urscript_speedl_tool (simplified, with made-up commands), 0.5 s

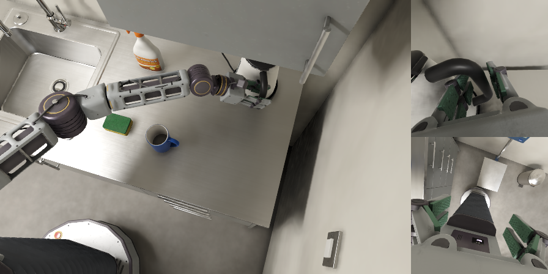R -429 641 -245, 0 100 0, -29 0 -96, 112. L 136 969 464, 86 51 0, 1 -2 -100, 41. Camera 2035, -5 95 32, 100 5 0

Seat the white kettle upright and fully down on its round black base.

right: speedl(in_tool([0.001, -0.002, 0.000, 0.00, 0.00, 0.00]), a=5)
right: rq_move(0)
left: speedl(in_tool([0.000, -0.001, 0.002, 0.00, 0.00, 0.00]), a=5)
left: rq_move(255)
